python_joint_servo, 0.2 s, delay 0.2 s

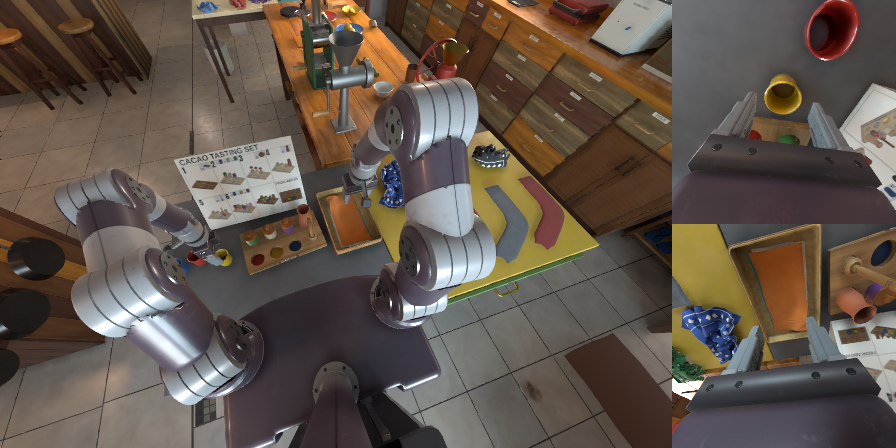R joints 5 5 37 106 2 23 -6, 415 -215 232, 16 0 -99, 0 100 0, 60. L joints 17 38 35 87 1 20 -104, 429 303 83, 0 0 -100, 100 8 0, 73. Torso joints 827. Base. Camera 5 -19 845, 47 -15 -87, -30 -96 0
right.servo_j([0.082, 0.083, 0.649, 1.846, 0.031, 0.405, -0.109])
right.gripper.move(0.060)
left.servo_j([0.305, 0.659, 0.611, 1.524, 0.019, 0.343, -1.813])
left.gripper.move(0.073)
torso.move(0.827)
base.move(0.000, 0.000, 0.000)

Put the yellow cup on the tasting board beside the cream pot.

right.servo_j([0.082, 0.083, 0.649, 1.845, 0.031, 0.405, -0.108])
left.servo_j([0.304, 0.743, 0.632, 1.474, -0.009, 0.286, -1.786])
left.gripper.move(0.067)
